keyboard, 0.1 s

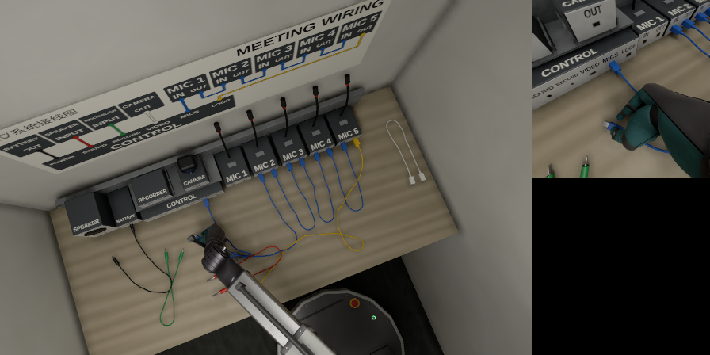R -236 1383 39, -62 78 -10, 47 47 75, 2, tips 15 33 122, 16 62 122, 6 36 87, -9 31 78, -18 32 70. Base. Camera 1404, 0 98 18, 100 0 0

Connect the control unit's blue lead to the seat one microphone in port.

> a1 s1 i1 x1
